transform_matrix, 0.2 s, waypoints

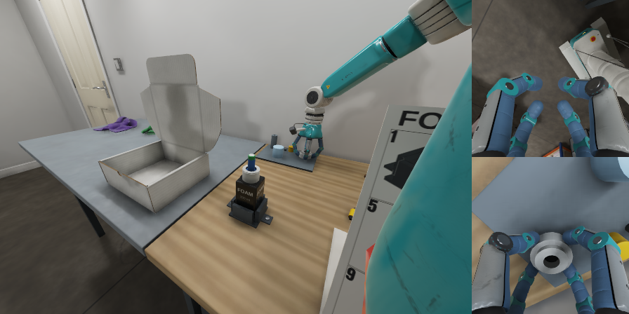R 337 -667 25, 1 1 -100, 37 -93 0, 40, tips 0 -26 123, 27 0 123, 0 27 123, -26 0 123. L 420 200 258, -1 0 -100, 16 -99 0, 30, tips 0 21 123, 21 0 123, 0 -22 123, -21 0 123. Base. Head -46 26. Camera 141 -66 293, 63 -64 -44, -72 -70 0
right matrix: 0.929 0.370 0.008 0.337 0.370 -0.929 0.007 -0.667 0.010 -0.004 -1.000 0.025; gripper: 0.040; thumb: 0.000 -0.026 0.123; index: 0.027 0.000 0.123; middle: 0.000 0.027 0.123; ring: -0.026 0.000 0.123
left matrix: 0.987 0.162 -0.006 0.420 0.162 -0.987 0.002 0.200 -0.006 -0.003 -1.000 0.258; gripper: 0.030; thumb: 0.000 0.021 0.123; index: 0.021 0.000 0.123; middle: 0.000 -0.022 0.123; ring: -0.021 0.000 0.123
base: 0.000 0.000 0.000
head: -0.798 0.459

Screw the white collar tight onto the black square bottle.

right matrix: 0.912 0.410 0.007 0.336 0.410 -0.912 0.008 -0.662 0.009 -0.004 -1.000 0.055; gripper: 0.025; thumb: 0.000 -0.010 0.117; index: 0.007 0.000 0.115; middle: 0.000 0.006 0.114; ring: -0.005 0.000 0.114
left matrix: 0.987 0.162 -0.006 0.420 0.162 -0.987 0.002 0.200 -0.006 -0.002 -1.000 0.258; index: 0.022 0.000 0.124; ring: -0.022 0.000 0.123
